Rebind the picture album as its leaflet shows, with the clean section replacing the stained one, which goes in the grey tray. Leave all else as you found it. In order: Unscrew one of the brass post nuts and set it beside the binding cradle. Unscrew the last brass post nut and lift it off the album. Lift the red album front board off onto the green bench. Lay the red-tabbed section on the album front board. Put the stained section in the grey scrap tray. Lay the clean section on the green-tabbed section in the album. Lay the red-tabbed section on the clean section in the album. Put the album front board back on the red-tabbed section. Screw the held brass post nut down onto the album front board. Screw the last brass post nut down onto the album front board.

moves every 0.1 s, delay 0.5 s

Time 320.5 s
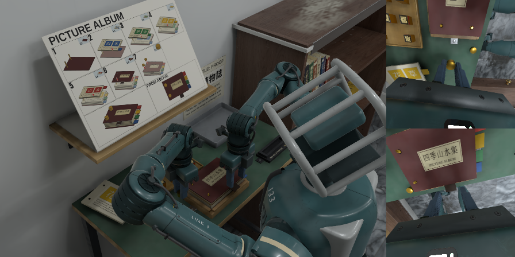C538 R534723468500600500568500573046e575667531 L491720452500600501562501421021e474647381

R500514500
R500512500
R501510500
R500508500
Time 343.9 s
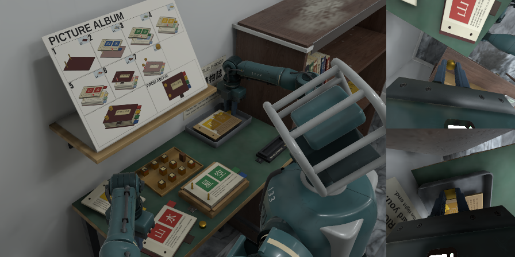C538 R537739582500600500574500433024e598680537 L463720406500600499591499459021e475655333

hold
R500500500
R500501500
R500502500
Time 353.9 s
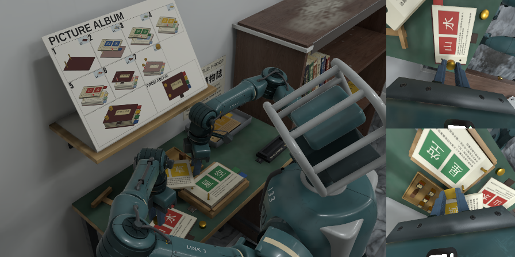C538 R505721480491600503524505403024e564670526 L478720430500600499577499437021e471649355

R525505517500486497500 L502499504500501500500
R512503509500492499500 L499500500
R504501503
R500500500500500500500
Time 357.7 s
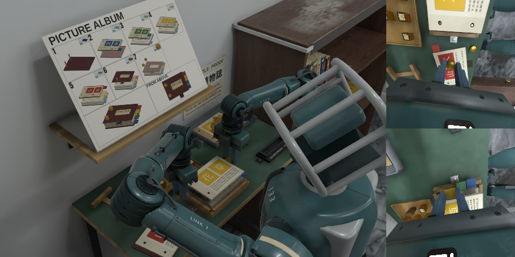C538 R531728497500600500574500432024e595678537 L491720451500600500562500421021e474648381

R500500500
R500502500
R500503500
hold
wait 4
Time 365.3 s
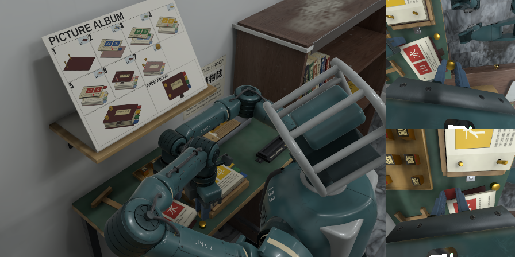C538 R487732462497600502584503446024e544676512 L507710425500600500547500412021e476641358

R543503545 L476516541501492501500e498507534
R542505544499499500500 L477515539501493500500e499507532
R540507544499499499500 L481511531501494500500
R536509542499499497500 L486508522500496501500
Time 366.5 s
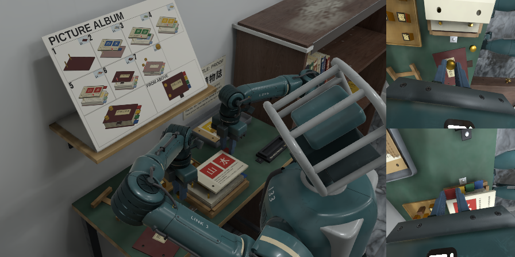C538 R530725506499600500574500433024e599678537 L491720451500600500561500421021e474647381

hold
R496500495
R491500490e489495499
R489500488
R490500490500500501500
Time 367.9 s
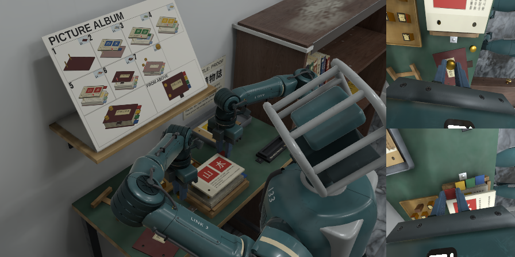C538 R526725502499600500574500433024e593677536 L491720451500600501561501421021e474648380

R500506500
R500505500
R500504500
R500504500
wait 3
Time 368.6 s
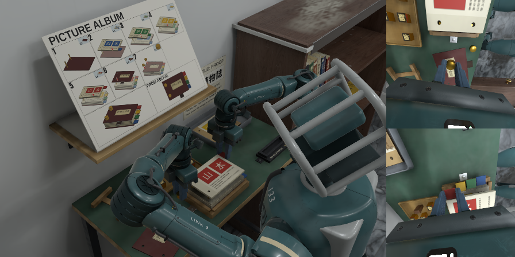C538 R526727502499600500574500433024e593677537 L491720451500600501561501421021e474648380

hold
hold
R500500499
R500501499
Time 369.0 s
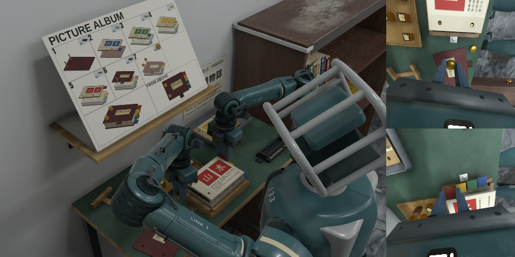C538 R526729502500600500574500433024e593678537 L491720451500600501561501421021e474648380

R500502500
R500503500
hold
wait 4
R500500500
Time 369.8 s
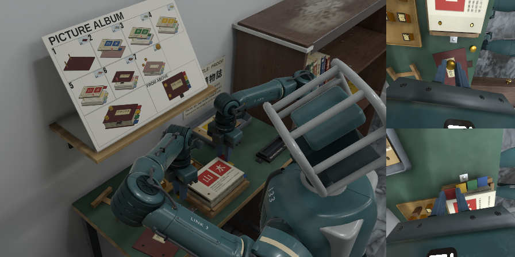C538 R526730502499600500574500433024e593679537 L491720451500600501561501421021e474648380

R500501500
R500504500
R500507500
R500505500
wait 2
R500501500
hold
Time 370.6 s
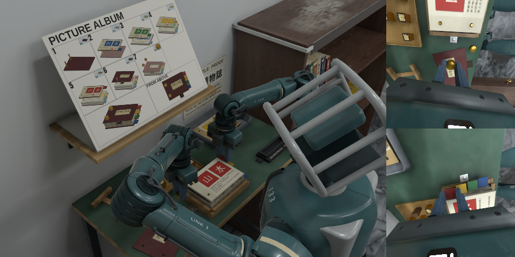C538 R526731502499600500574500433024e593679537 L491720451500600501561501421021e474648380

R500501500501500499500
hold
hold
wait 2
R500500500
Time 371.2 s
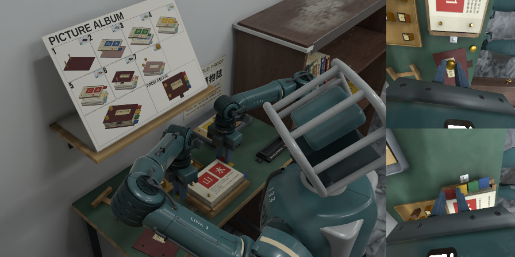C538 R526732502500600500574500433024e593679537 L491720451500600501561501421021e474648380

hold
hold
hold
R500500500500500500522
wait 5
R500498500 L496500496500498500500
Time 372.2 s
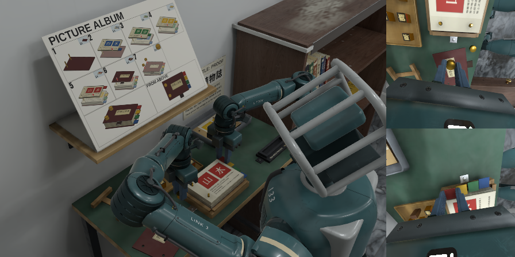C538 R526732502500600501574500432027e592679537 L491720451500600501561501421021e474648380

R500492500 L488500486500495500500
R499487498500499500500 L477500475500491500500
R498487494500497500500 L467499464500486500500
R496489486501494500500 L461500457499483500500e496503453
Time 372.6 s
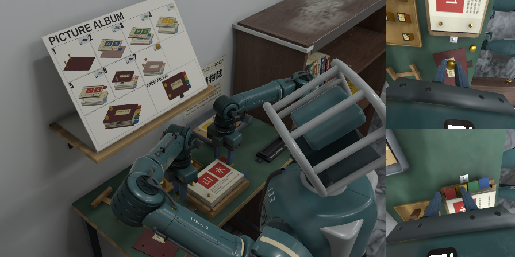C538 R526732502500600501574500432046e592679537 L491720451500600501561501421021e474648380

R492490472501487500500 L459500454499483500500e498505452
R488491459500480500500 L459500455499483500500e500508454
R484492448500474500500 L460500456499483500500e502509457
R483493442500471500500 L464500461500485500500e504509464
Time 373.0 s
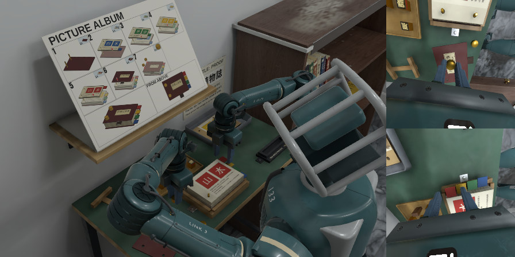C538 R526729501500600500574500433046e592678537 L486720446500600501567501426021e472648374

R482495440500471500500 L473499470500489500500
R482499440500469499500 L482500480499492500500
R481503440499466499500 L491500491
R479509442499463499500e452502462
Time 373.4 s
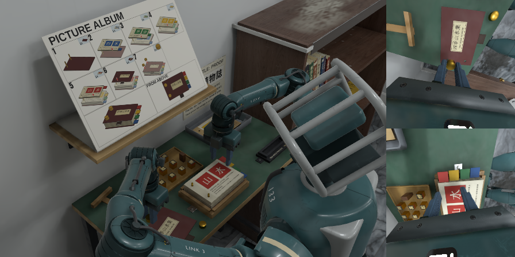C538 R523724490500600501585501448046e583675535 L468720427500600500584500445021e471651353

R477516444499457500500e456508460
R477522449499453500500e461514459
R477525456499452500500e469516463
R480524465499456500500
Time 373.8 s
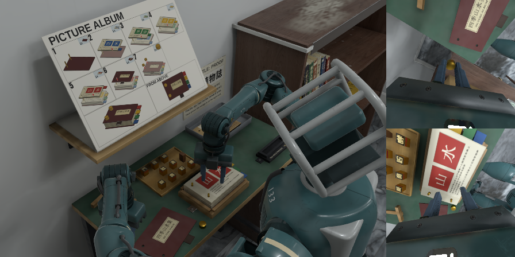C538 R515722465500600502600500490046e560672524 L456720413501600500592499461021e472654341

R485520475499466500500
R489513484499478501500
R495506494499490501500
hold
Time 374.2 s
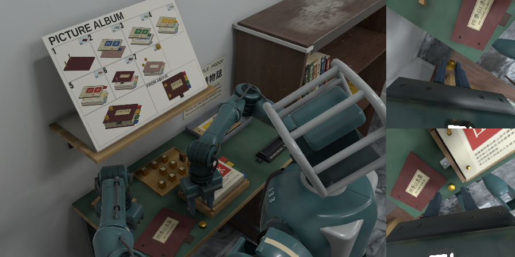C538 R506729440500600502586499551046e540675507 L455720413500600500592499462021e472654341

R500500501500500500500
hold
R500502500
R499507500
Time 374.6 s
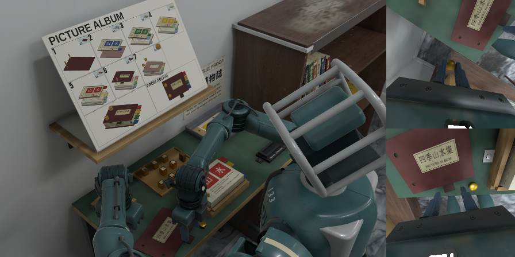C538 R499737428500600501550500587046e532681496 L455720413500600500592499462021e472654341

R499511500
R499511500500499499500
R499510500
R499508500
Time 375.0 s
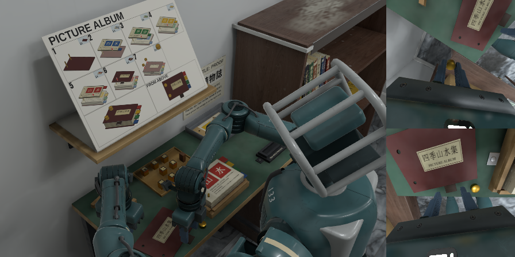C538 R498737428499600500547500588046e532681496 L456720413500600500592499462021e472654341

R499506500
R500505500
hold
hold
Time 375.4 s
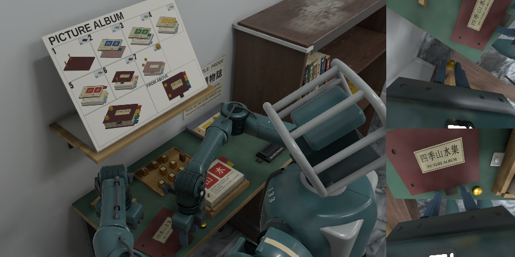C538 R498741428500600500547500588046e532683495 L456720413500600500592499462021e472654341

hold
R499501500500500500460
R499501500500500500460
R500501501500500500460
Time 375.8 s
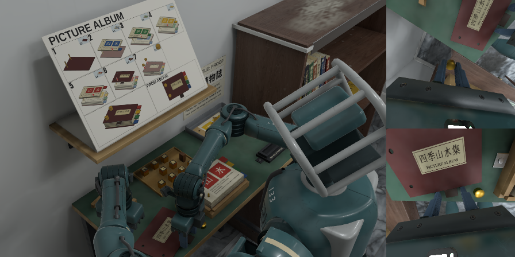C538 R498743428500600500547500588046e532684495 L456720413500600500592500462021e472654341

hold
hold
hold
R500498501
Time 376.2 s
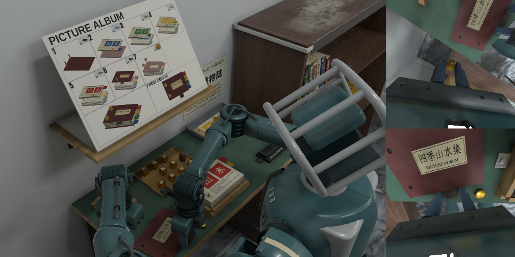C538 R498743428500600500546500589037e532685495 L456720413500600500592499462021e472654341

R500493500
R500488500
R500485500
R500487500
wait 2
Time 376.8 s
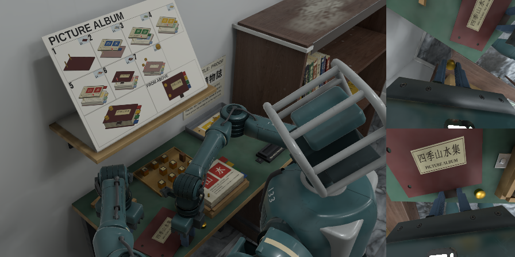C538 R498743428500600500546500589029e532685495 L456720413500600500592499462021e472654341

R500500500
hold
R503495502501497500500
R508484509502491500500
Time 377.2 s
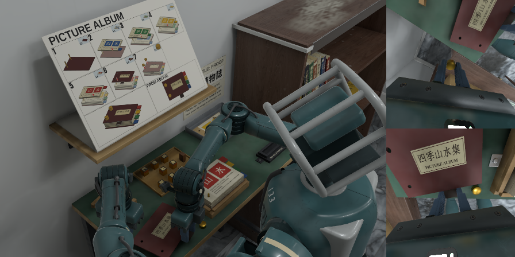C538 R498738428500600500547500589029e532682495 L456720413500600500592499462021e472654341

R515473517504487500500 L504500504500501500500
R523466525504485499500 L513500514500505500500
R530467532504489499500 L523499525500510501500
R535476538501499500500 L532499536501514500500e497489531
R539486543499509501500 L539500543501516500500e498488540
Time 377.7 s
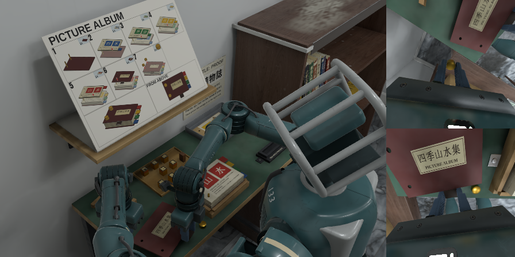C538 R498737428500600500545500589029e532681496 L455720413500600500592499462021e472654341

R543494547497517501500 L542500546500517500500e499490546
R544500549497522501500 L542500546500517500500e501493548
R543506547497523500500 L540500544501517500500e504494547
R539509542497520499500 L536500540501515500500e506496543
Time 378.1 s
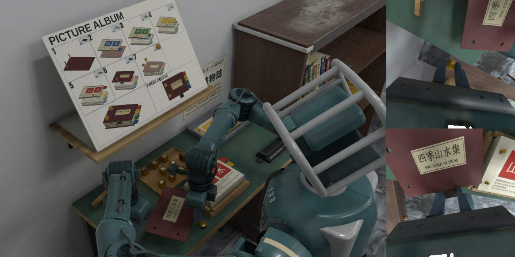C538 R507724439500600506527494596029e538674504 L461720418500600500589500455021e471653345

R530509532498515499500 L528500530501511499500e506499533
R519507520499510499500 L518500519501508499500
R509504509500505499500 L508500509
hold
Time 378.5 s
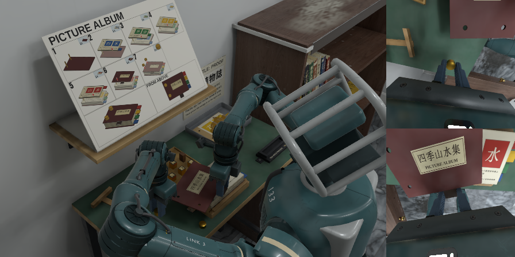C538 R525721458498600503547498588029e559673524 L478720437500600500575500434021e471649365

hold
hold
hold
hold
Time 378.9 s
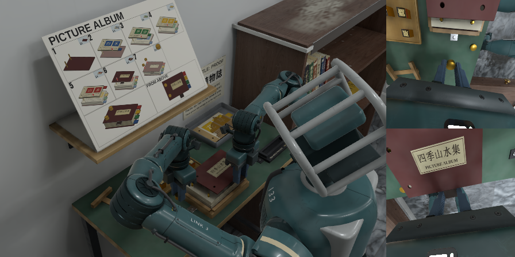C538 R538724472499600500565501576029e580678534 L491720451500600501562500422021e474648379

hold
R495500495500501500500
R491500491
R489500489
R490500489
R494501493
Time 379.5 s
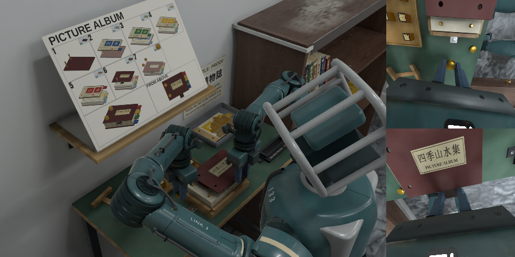C538 R539724472500600500566500575029e581678534 L491720451500600501562501421021e474648380

hold
R500500500
hold
hold
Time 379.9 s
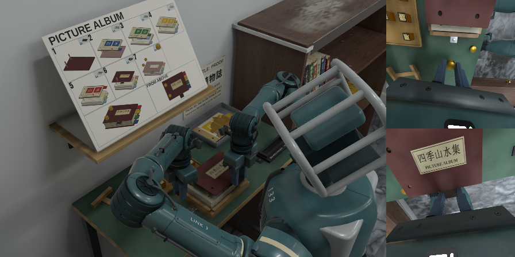C538 R536724469500600500567500574029e576677533 L491720451500600501562501421021e474648380

R500499500501500500500
hold
hold
hold
R499502500
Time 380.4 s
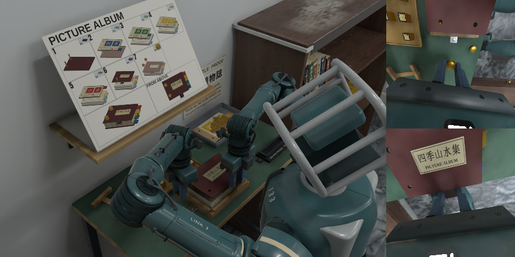C538 R534725468500600500567500574029e573677532 L491720451500600501562501421021e474648380

R499504501
R499505501
R499505500
hold
hold
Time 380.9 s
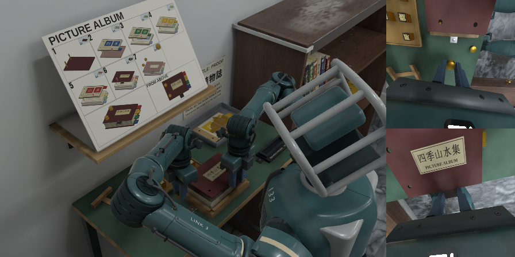C538 R534724468500600500567500574029e573677532 L491720451500600501562501421021e474648380

hold
hold
hold
R500500501
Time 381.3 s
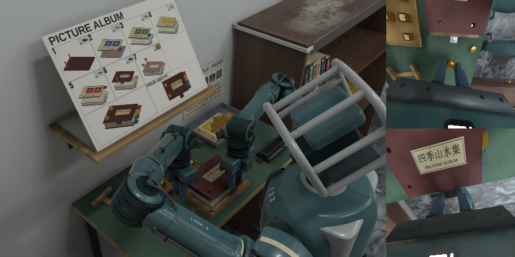C538 R534726468500600500567500574029e573678532 L491720451500600501562501421021e474648380

R500501501
R500502500
R500503499
R500503500
R500503500
R500502500
hold
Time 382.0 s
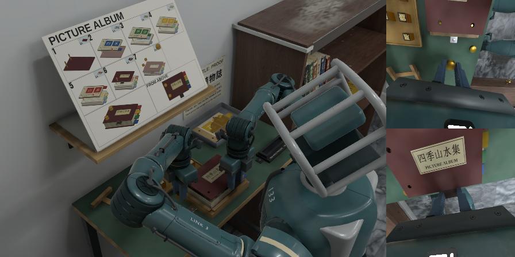C538 R533727468500600500567500574029e573679532 L491720451500600501562501421021e474648380

hold
hold
hold
R500500500
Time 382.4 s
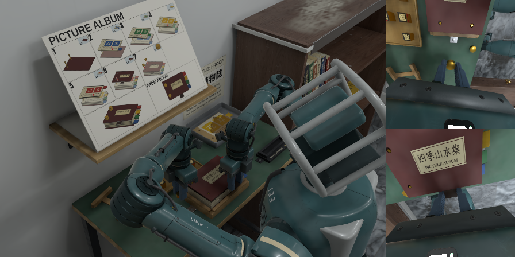C538 R533728468500600500567500574029e573679532 L491720451500600501562501421021e474648380

R500501500
R500502500
R500503500
hold
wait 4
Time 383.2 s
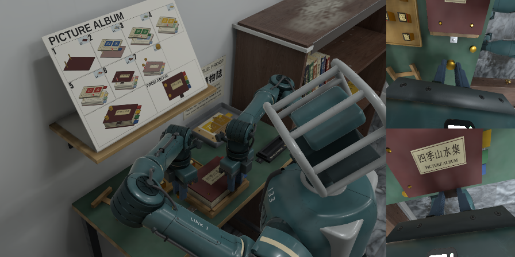C538 R533729468500600500567500574029e573680532 L491720451500600501562501421021e474648380

R500500499
R500501499
hold
hold
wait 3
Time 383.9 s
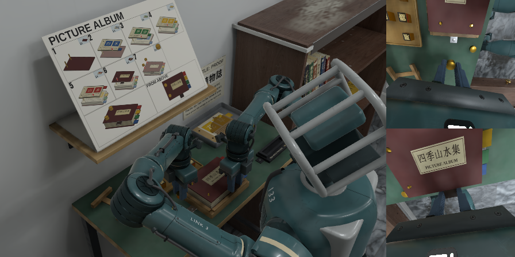C538 R533729468500600500567500574029e572680532 L491720451500600501562501421021e474648380

hold
hold
R500500500499500499500
R500500500498500498500
hold
hold
R500500500
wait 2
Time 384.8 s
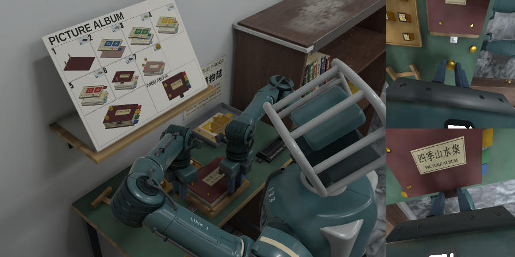C538 R533730468501600499567500574029e572680532 L491720451500600501562501421021e474648380

R500500500500500500517
hold
hold
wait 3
R500495500 L502500505499498500500
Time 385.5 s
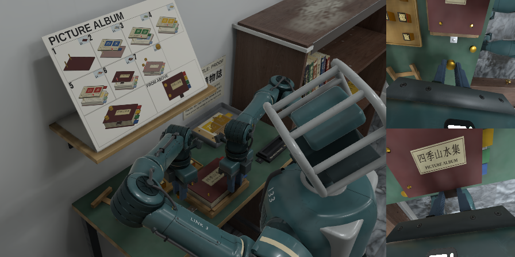C538 R533730468501600499567500574030e573681532 L491720451500600501562501421021e474648380

R501486500 L506502515499493500500
R504482504 L511504525500489501500
R508485510 L513505533500486501500
R516489520e530494509 L513505533500486500500
R525491531 L511504527500489500500
